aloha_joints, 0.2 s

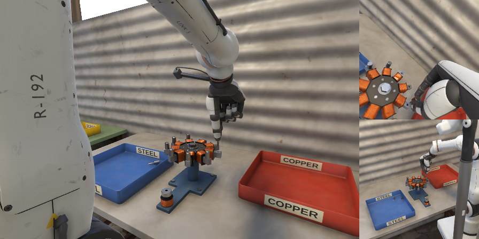R joints -9 -3 114 1 38 -28, 594 134 202, 0 -1 -100, 94 34 0, 0, tips 21 50 177, 23 81 178, 9 62 92, -14 58 81, -31 59 73. Torso joints 519. Base. Camera 33 -207 414, 71 66 -24, 67 -74 -3
[-0.165, -0.045, 1.983, 0.024, 0.664, -0.487, 0.00, 0.021, 0.050, 0.177, 0.023, 0.081, 0.178, 0.009, 0.062, 0.092, -0.014, 0.058, 0.081, -0.031, 0.059, 0.073, 0.519, 0.000, 0.000, 0.000]

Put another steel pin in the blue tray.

[-0.232, -0.072, 1.972, -0.065, 0.704, -0.376, 0.00, 0.023, 0.072, 0.170, 0.026, 0.061, 0.171, 0.009, 0.063, 0.090, -0.014, 0.059, 0.080, -0.030, 0.059, 0.072, 0.519, 0.000, 0.000, 0.000]
